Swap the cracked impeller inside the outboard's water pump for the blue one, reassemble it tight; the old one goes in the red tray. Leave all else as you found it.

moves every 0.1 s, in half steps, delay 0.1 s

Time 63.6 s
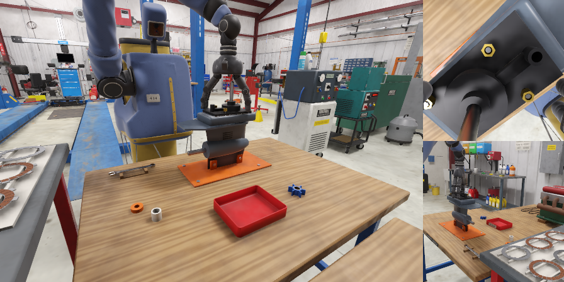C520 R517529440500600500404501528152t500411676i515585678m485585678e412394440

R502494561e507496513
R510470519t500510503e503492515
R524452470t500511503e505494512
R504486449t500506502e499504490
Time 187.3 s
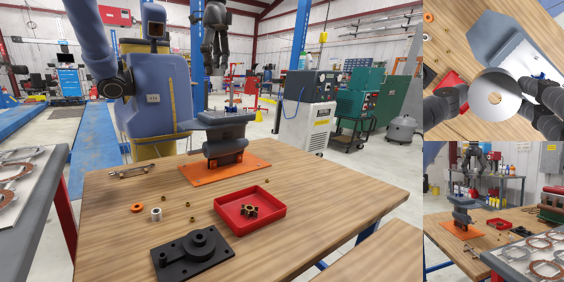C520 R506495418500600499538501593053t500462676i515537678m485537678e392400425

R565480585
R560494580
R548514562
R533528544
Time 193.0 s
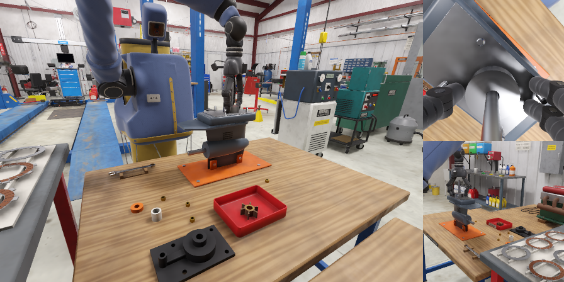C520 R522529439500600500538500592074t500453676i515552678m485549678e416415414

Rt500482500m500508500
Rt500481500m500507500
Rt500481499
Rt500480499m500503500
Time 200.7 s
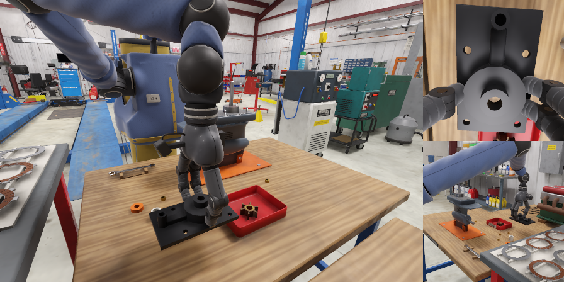C520 R496561335500600500453501588064t500456676i515543678m485543678e399453382

R516402562e509436537
R517408567e510426547
R518410574e509436544
R518414577e506446538
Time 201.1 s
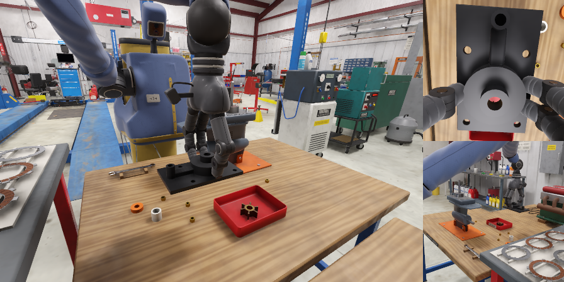C520 R500542347500600499453501588064t500456676i515543678m485543678e399438390

R519420580e509436549
R522422584e512436553
R521424588e509450544
R521426588e508458539
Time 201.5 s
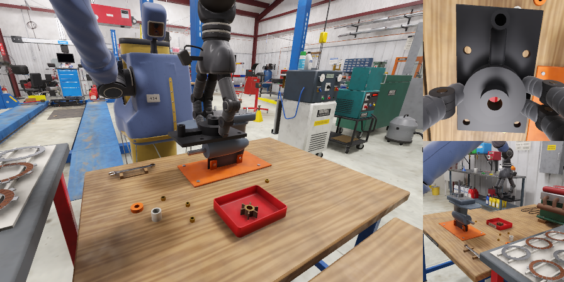C520 R504523366500600499453501588064t500456676i515543678m485543678e399421402

R520432590e511446554
R524432592e513444558
R525436594e512456548
R524438596
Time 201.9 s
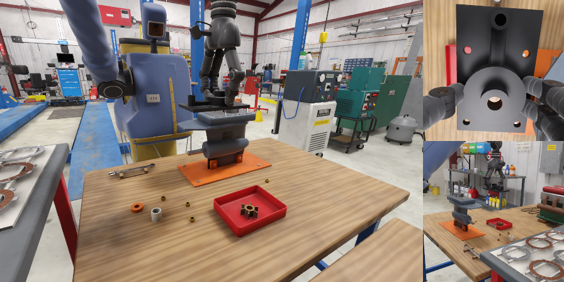C520 R509510385500600499452501588064t500456676i515543678m485543678e401410414

R522442595e512470539
R524444596e515456559
R525448602e516456562
R526450604e516468548
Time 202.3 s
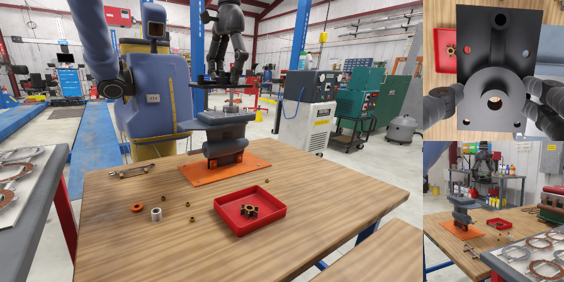C520 R514499405500600499452501588064t500456676i515543678m485543678e402401425

R526456604e517480535
R525462602e519484531
R525472602e520488525
R523484598e522492517
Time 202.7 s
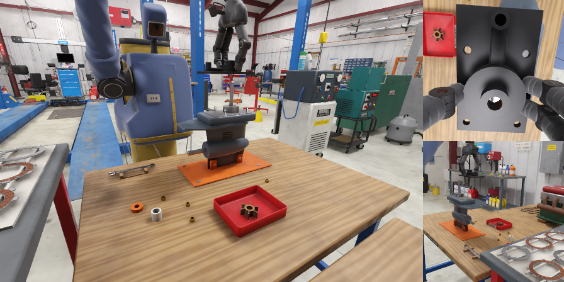C520 R519491426500600499452501588064t500456676i515543678m485543678e406397433

R517504579
R512524555
R509532528
R505528512
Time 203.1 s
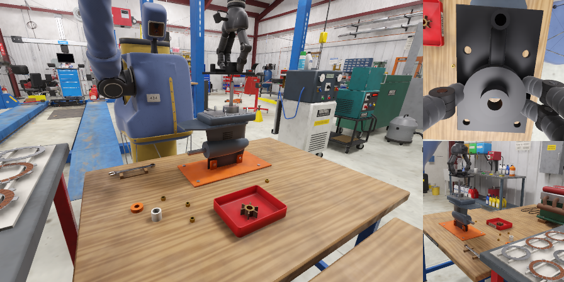C520 R522495438500600500452500588064t500456676i515543678m485543678e409398432

R502516505
hold
hold
R501496503
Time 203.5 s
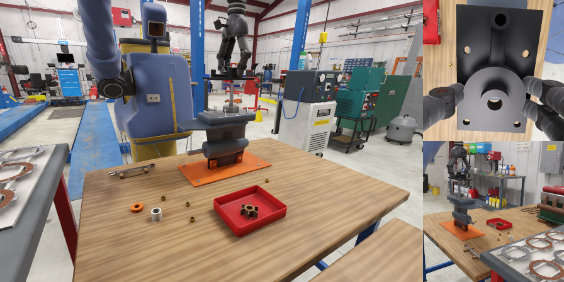C520 R522497439500600500452500588064t500456676i515543678m485543678e409399430

hold
R500504500
R499512502
R499522502
R501526503
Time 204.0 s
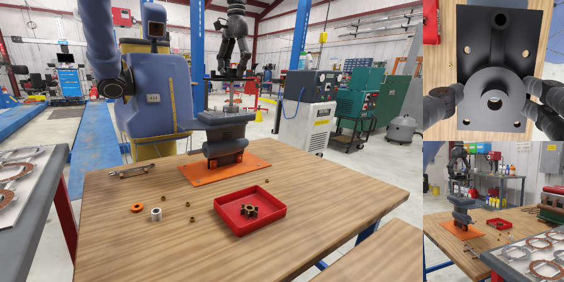C520 R522499438500600500452500588064t500456676i515543678m485543678e409401429

R501526503
R501524503
R501526503
R501534503e510514487
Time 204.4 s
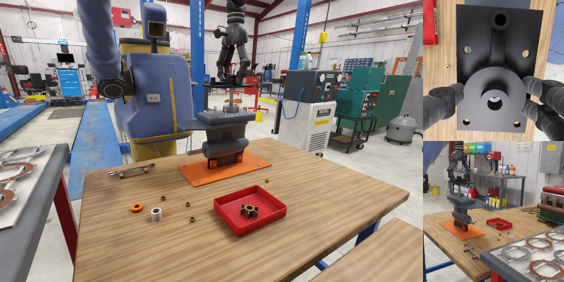C520 R522505438500600500452500588064t500456676i515543678m485543678e411403425

R500546504
R501556503
R499554502
R499546502
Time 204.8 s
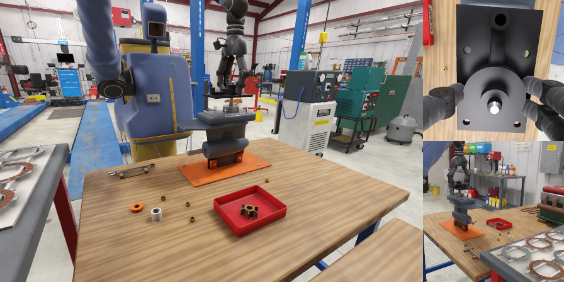C520 R522516438500600500452500588064t500456676i515543678m485543678e413408420

R500532504
R500524504
hold
hold
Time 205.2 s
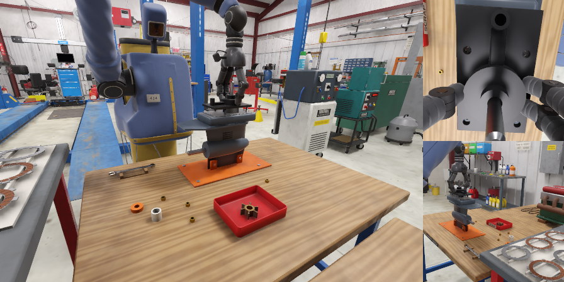C520 R521523439500600500452500588064t500456676i515543678m485543678e414411418

R501496503
hold
hold
R502498501499498502500
R502504501
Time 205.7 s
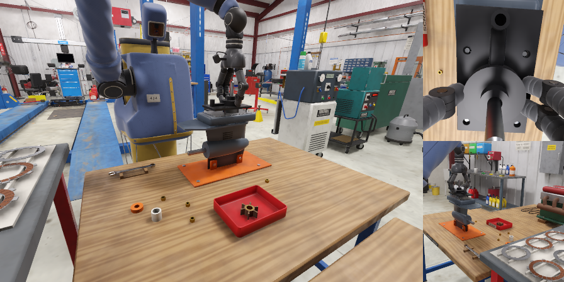C520 R522523438500600500452500588064t500456676i515543678m485543678e414411418

R501514503
R501522503
R501522503e507510492
R501516503e505506496
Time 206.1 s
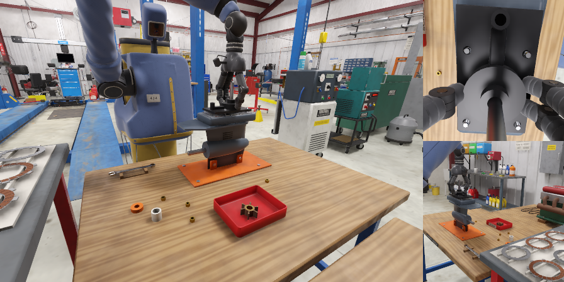C520 R522527438500600500452500588064t500456676i515543678m485543678e416413417

R500506504
hold
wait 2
Rt500515498i500488499m500487499
Rt500502504i500501503m500502503
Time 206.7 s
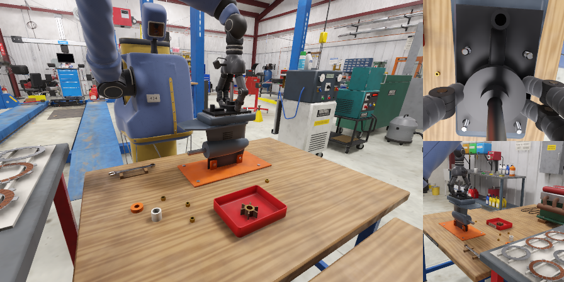C520 R522528438500600500452500588064t500456676i515543678m485543678e416413416

Rt500477506i500524505m500524505
Rt500460502i500542501m500537502
Rt500459497i500536499m500539499
Rt500474494i500522496m500526495
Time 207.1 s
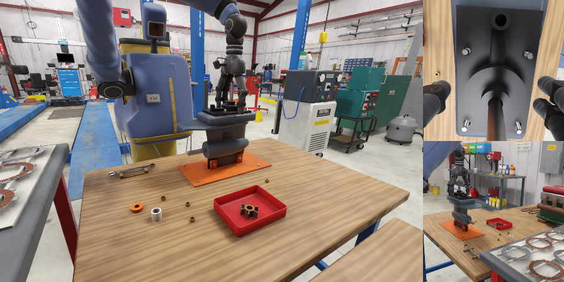C520 R522528438499600500452499588123t500427682i515573682m485570683e416413416

Rt500488496i500512496m500514496
Rt500497499i500508498
R501498503t500499500
Rt500499500
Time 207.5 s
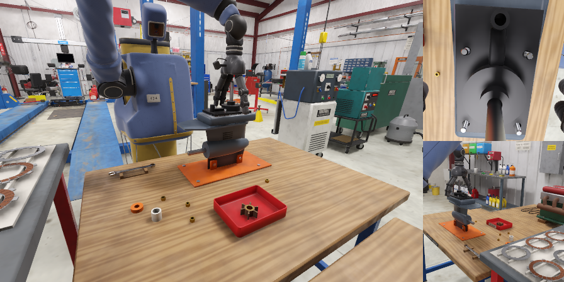C520 R522528438500600500452500588152t500409677i515590678m485590678e416413417

R501486503t500508499i500491500m500491500
R501462503t500511499i500488500m500488500
R501432503t500510499i500489499m500488499
R501406503t500509499i500490499m500489499
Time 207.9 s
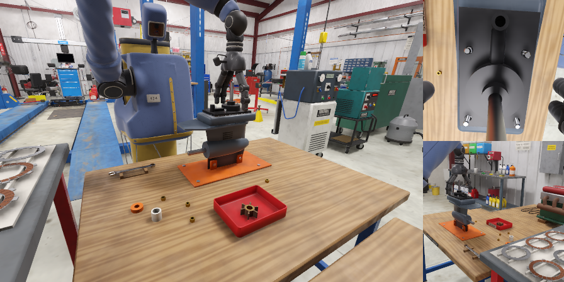C520 R522524438500600500451500587139t500418677i515580679m485579678e415411418

R501394503t500507500i500489500m500488500e478454547
R502396504t500507500i500488500m500487500e480454551
R499412502t500506500i500488500m500487500e484464544
R496434495t500507500i500488500m500487500e487474532
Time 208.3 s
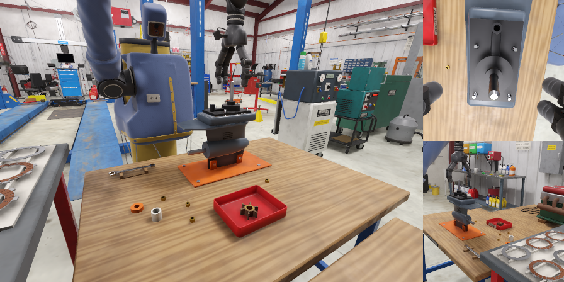C520 R521501438500600500451500587112t500429677i515564678m485562678e409401429

R481464480500496500500t500508500i500488500m500487500e477484512
R463490463500492500500t500509500i500488500m500487499
R445516446500490500500t500509500i500488498m500488494
R435534436500486500500t500509500i500488492m500488488
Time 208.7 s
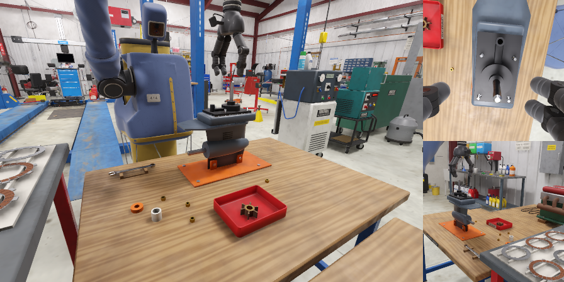C520 R516497433500600500448500586090t500437677i515552678m485548677e404399430

R431550431500482500500t500510500i500488487m500487484
R433556432499480502500t500510500i500488485m500489489e444522461
R435562436499480502500t500511494i500489490m500489494e447522463
R438564439499478502500t500512489i500489495m500490498e450524462
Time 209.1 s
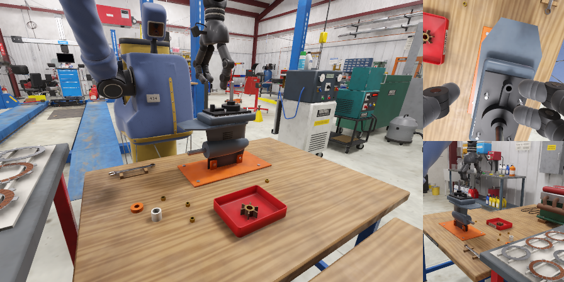C520 R502508418500600500438500578062t500449676i515535663m485532661e392403421

R437568437498476499500t500512484i500491498m500487499e450530458
R439572438498476499500t500513488i500487500m500493500e454532460
R439574440500476500500t500510493i500495500m500495500
R443574442499476502500t500507498i500495500m500497500
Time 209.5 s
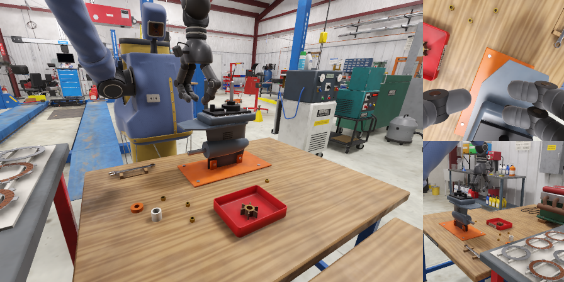C520 R487525402500600500424500565030t500468659i515521661m485520660e379410411

R445578446499476502500t500505499i500496499m500497500
R447582447498476499500t500504500i500496500
R450586451498476499500t500507500e462566442
R451588452498478499500t500506500i500499500e466572439
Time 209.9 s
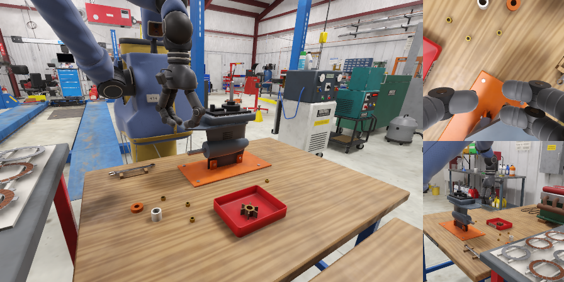C520 R477540392500600500415500552022t500473659i515518660m485518660e373416405

R456592457500478500500t500506500e469582437
R460594461499480502500t500500499e471586438
R468600468497482501500t500502499i500498499m500498499e482580446
R474602474498484499500t500503500i500501500m500499500e494566458
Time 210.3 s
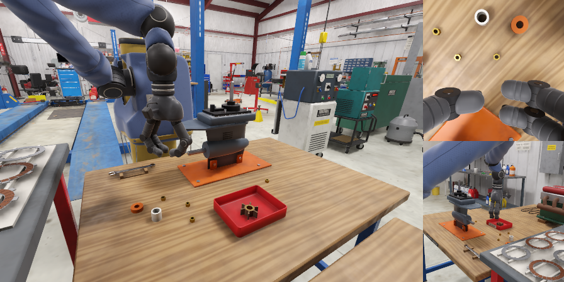C520 R468560382500600500408500539017t500478658i515517660m485517660e366433392

R482596483498488499500t500502500i500499500e497572457
R491586492498492499500t500502500i500501500m500501500e496584454
R496570500t500501500m500501500e500570463
R499546502
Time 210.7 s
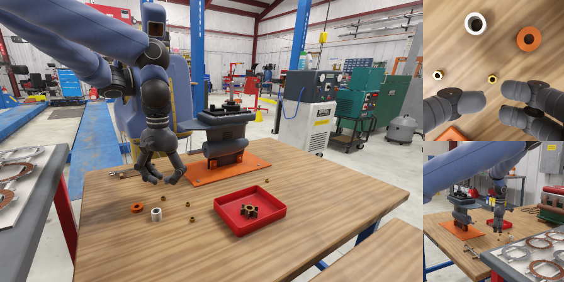C520 R465582379500600500405500531013t500481658i515517660m485517660e366451381

R501524503
hold
R501500503
hold
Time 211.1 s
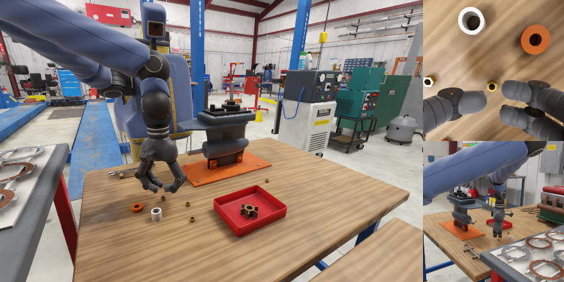C520 R465586379500600500405500531013t500481658i515517660m485517660e366453380

hold
R504514498500498500500
R507528495500496500500
R506534497e508542482
R503528499500498500500e498554478
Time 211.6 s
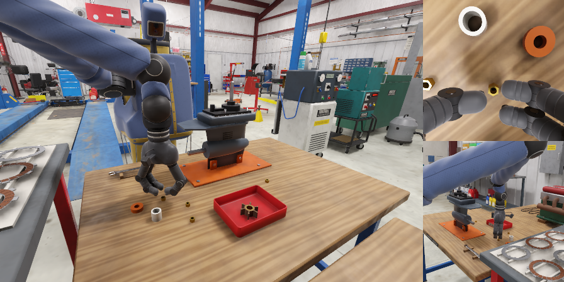C520 R466590378500600500404500530013t500481658i515517660m485517660e368457378

R499522502e494546483
R499512502
R501504503
hold
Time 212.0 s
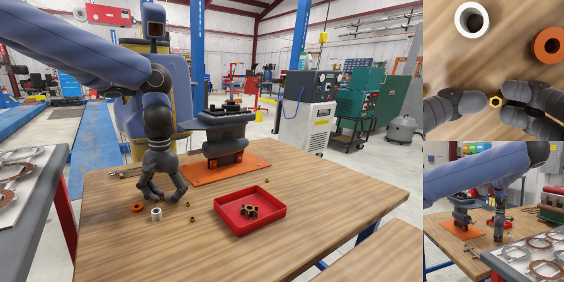C520 R465594378500600500404500529013t500481658i515517660m485517660e367462376

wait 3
R501500503t500500501
hold
Ri500500501
Rt500499501
R501500503
hold
hold
Rt500504500i500495500m500495500
hold
Rt500504500i500495500m500495500
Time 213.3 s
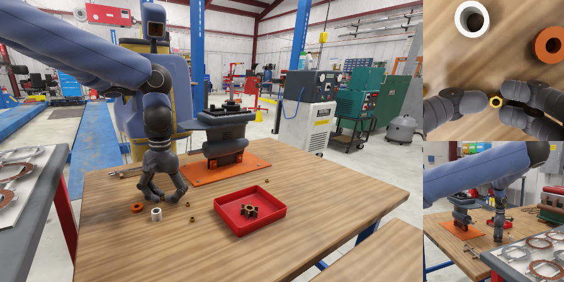C520 R466594378500600500404500529007t500484658i515514660m485514660e367462376

R501498503t500504500i500495500m500495500
Ri500495500m500495500
R501500503t500503500i500495500m500495500
Rt500499500i500500499m500500499
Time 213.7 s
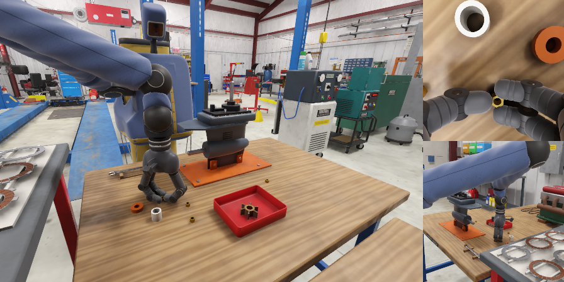C520 R466594378500600500404500529000t500487658i515510660m485510660e367462376

Rt500501499i500500499m500500499
hold
Rt500502500i500498500m500498500
hold
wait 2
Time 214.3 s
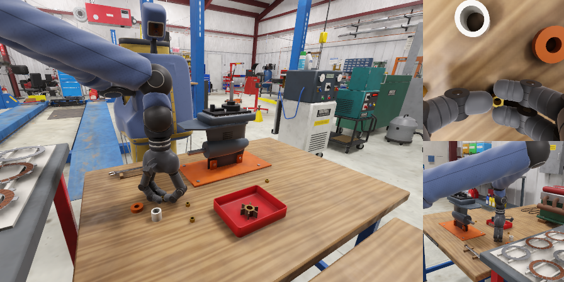C520 R466594378500600500404500529000t500488658i515509660m485509660e367462376

R501486503
R501468503
R502440501
R501416503
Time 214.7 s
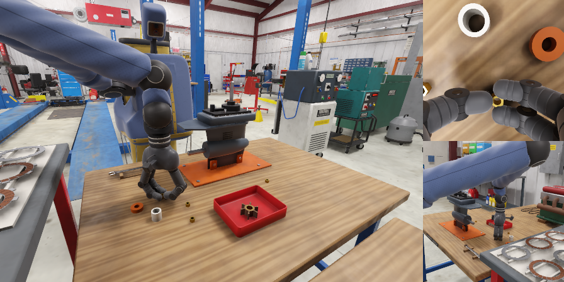C520 R466588378500600500404500529000t500487659i515509660m485509660e365459377

R501398503499504502500e486446524
R503392506501506503500e489442528
R509390512502512501500e493446528
R514392520500516500500e496450528
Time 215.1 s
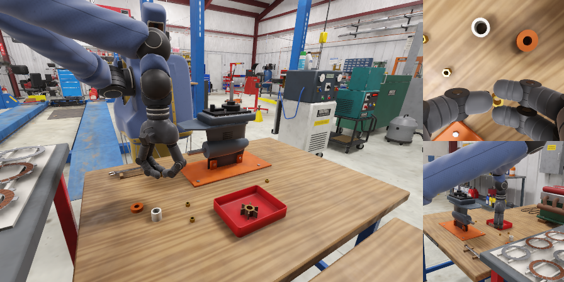C520 R466567379500600500406500533000t500487659i515509660m485509660e362448383

R520396530499520502500e506452526
R527400541499524502500e519436536
R533406551501526503500e527424545
R538410558502526501500e529432542
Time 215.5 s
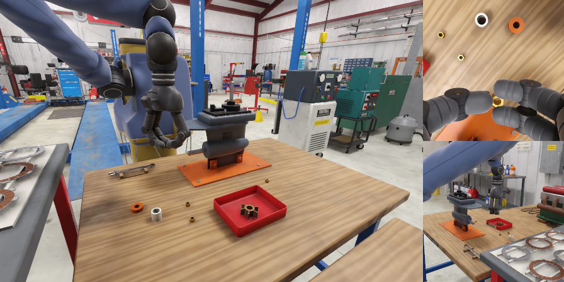C520 R471546386500600499413500549000t500487659i515509660m485509660e365434391

R543420566500528500500e532448537
R547428568500530500500e538438547
R548434573500530500500e542442547
R550438579502530501500e542458535
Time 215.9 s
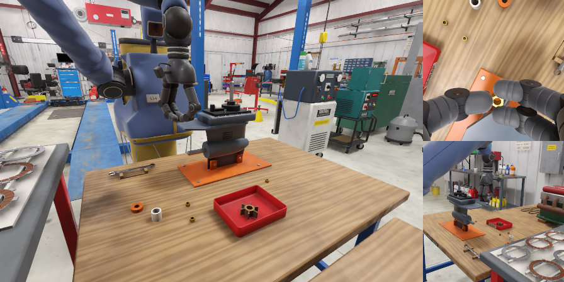C520 R481531400500600499425500566000t500487659i515509660m485509660e373420401

R552448582502530501500e546474524
R554452583500530500500
R557458585500528500500
R560466589500526500500
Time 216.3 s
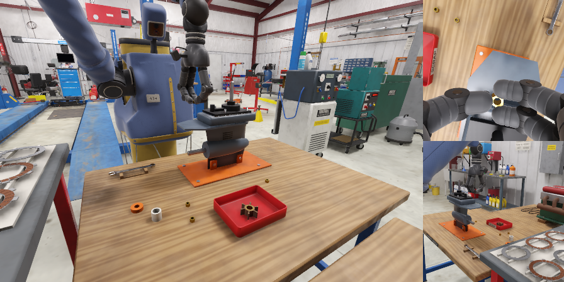C520 R490522415499600499439500579000t500487659i515509660m485509660e381415405

R559476591500524500500e562488517
R559484591501524498500e563492519
R555494586501520498500e561498514
R549510576503516499500e561508507
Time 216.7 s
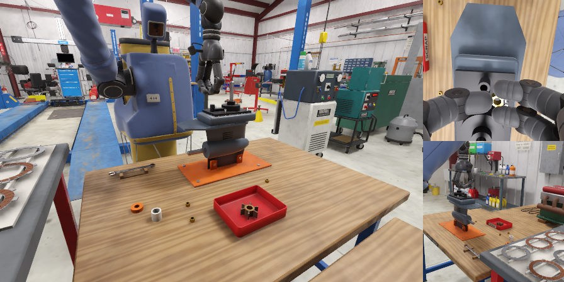C520 R502518433500600499454501589000t500487659i515509660m485509660e394412410

R534526554502510501500e550516494
R521538532500506500500e534524485
R508538514501504498500e518524480
R502530505
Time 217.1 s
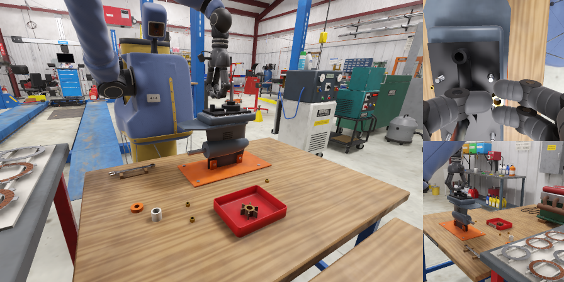C520 R509524443499600499460500592000t500487659i515509660m485509660e405414411

R501514503
hold
hold
hold
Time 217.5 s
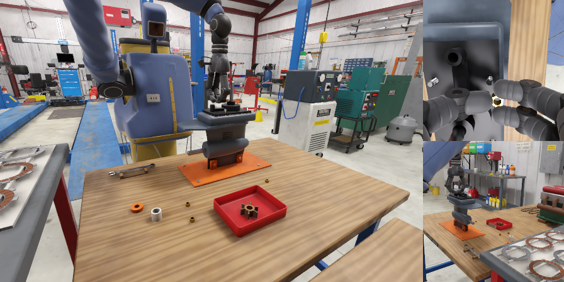C520 R509527443500600500460500592000t500487659i515509660m485509660e406416409

hold
hold
R499500502
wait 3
R494502490
